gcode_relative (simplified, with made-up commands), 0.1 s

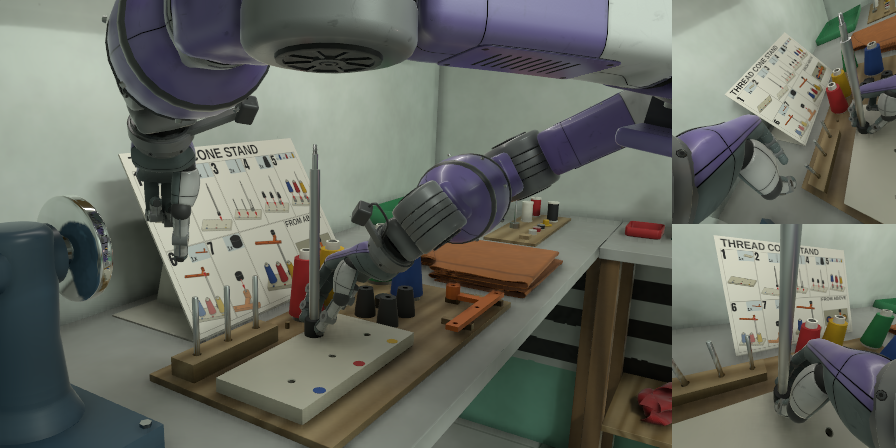R 510 97 52, 30 40 -86, 81 -59 1, 18, tips 11 31 123, 25 63 125, 6 66 125, -10 43 55. L 576 273 184, 0 0 -100, -77 64 0, 10, tips 15 -29 124, 15 -64 125, 6 -43 75, -10 -40 66. Base. Camera 41 734 360, 55 -81 -21, -82 -57 1

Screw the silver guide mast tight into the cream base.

T1 G91 G1 X0.0 Y0.0 Z0.0 A0.0 B0.0 C0.0 S2.6
T1 M100 (thumb) 1.7 0.7 0.2
T2 G91 G1 X0.0 Y0.0 Z0.0 A0.0 B0.0 C0.0 S10.0
